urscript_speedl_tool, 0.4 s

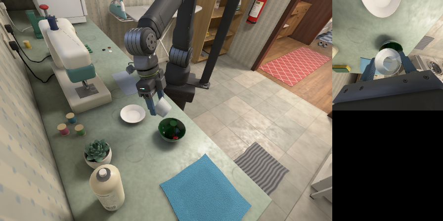R 20 418 412, 30 94 -17, 39 4 92, 65. Camera 565, 9 73 68, 99 -12 0

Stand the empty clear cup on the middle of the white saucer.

speedl(in_tool([0.092, 0.016, -0.016, 0.04, 0.67, -0.26]), a=5)
rq_move(115)
